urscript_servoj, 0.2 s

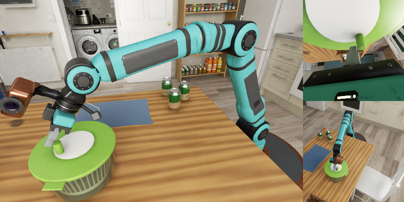R joints -14 24 75 0 45 0, 998 240 178, 57 15 -81, -25 97 0, 0. Camera 759 659 518, -14 -86 -50, -98 18 -3
servoj([-0.2508, 0.4185, 1.3086, 0.0029, 0.7800, -0.0058])
rq_move(255)

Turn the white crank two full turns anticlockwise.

servoj([-0.3031, 0.3857, 1.3599, -0.0408, 0.7579, 0.0677])
